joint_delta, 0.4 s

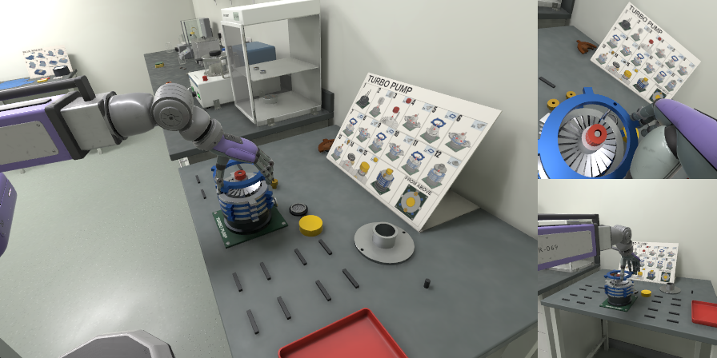R joints 26 92 45 10 -58 -13, 631 -234 157, -1 6 -100, 96 -27 -3, 93, tips 15 -7 123, 22 105 118, 3 107 122, -12 98 120, -28 96 101. Torso joints 689. Base. Camera 401 -760 516, 41 73 -54, 83 -54 -11

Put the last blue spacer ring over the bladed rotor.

R500489499502511497490t503549496i494467505m507481502r500500500l500500500 B500500500
